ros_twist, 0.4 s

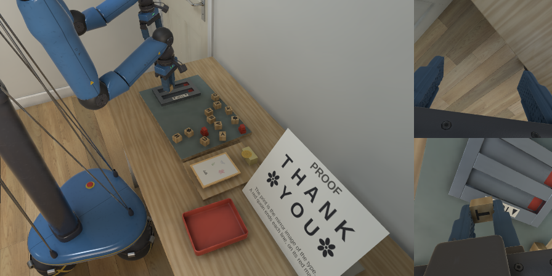R 464 -156 95, 8 9 -99, 94 32 10, 27. L 612 143 159, 9 -4 -100, -93 -35 -7, 94. Camera -132 -1029 817, 49 52 -70, 73 -68 0

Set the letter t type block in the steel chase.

right_twist: {linear: {x: 0.003, y: 0.048, z: -0.017}, angular: {x: 0.07, y: 0.07, z: 1.76}}
right_gripper: {position: 0.000}
left_twist: {linear: {x: 0.000, y: 0.000, z: 0.000}, angular: {x: 0.00, y: 0.00, z: 0.00}}
left_gripper: {position: 0.094}
